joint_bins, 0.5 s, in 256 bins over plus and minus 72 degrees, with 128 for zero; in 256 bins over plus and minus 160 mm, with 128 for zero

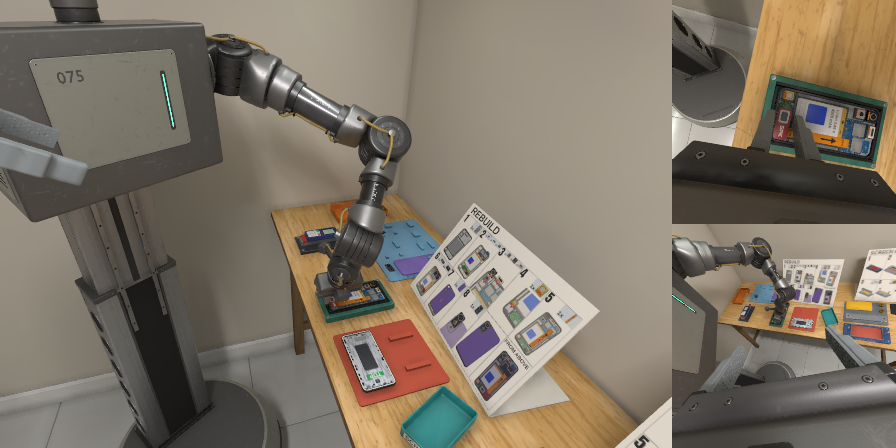R joints 81 60 -34 140 -65 30 -69, 368 -168 590, 10 81 -57, 99 -14 -3, 110. L joints 67 30 -120 93 -72 -8 124, 321 324 44, -37 23 -90, 53 85 0, 26. Torso joints 916. Base. Camera 805 -266 719, -54 67 -51, 77 64 2

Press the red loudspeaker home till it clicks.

128 128 128 128 128 128 128 255 129 129 128 131 127 128 129 61 128 128 128 128
